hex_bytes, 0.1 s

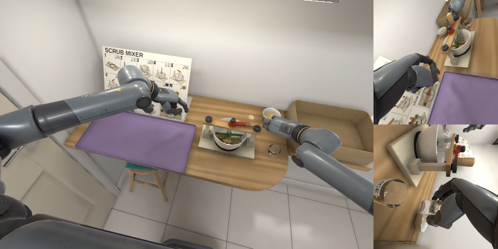R 368 612 459, 29 67 68, -90 -5 43, 38, tips 17 18 124, 26 72 124, 6 73 125, -13 42 57. L -62 540 459, -1 100 -1, -85 -1 -52, 0, tips 35 -78 94, 29 -110 120, 6 -41 65, -13 -37 59. Base. Head 11 53. Camera 710, 0 80 61, 100 0 0

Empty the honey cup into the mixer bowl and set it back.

86B7CC88D7F27F37DCC01800800800800800800800800800800800800800800800800800800FFF800800800800800800800800800800800800800800800800800
